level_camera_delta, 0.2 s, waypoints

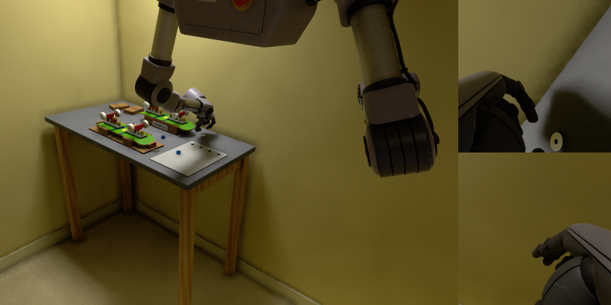R 478 343 841, 0 100 0, 57 0 82, 96, tips 15 -12 123, 26 105 124, 5 106 125, -16 106 122, -40 102 103. L -79 539 1373, -22 94 26, -63 7 -78, 17, tips 15 -24 108, 23 -69 109, 5 -44 74, -11 -41 65, -27 -38 59. Base. Camera 1348, 4 43 90, 100 -8 0

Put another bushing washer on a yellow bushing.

R500500500t500500500 L501519500500500500499t500501500i500499500m500500500r500500500l500500500 B500500500
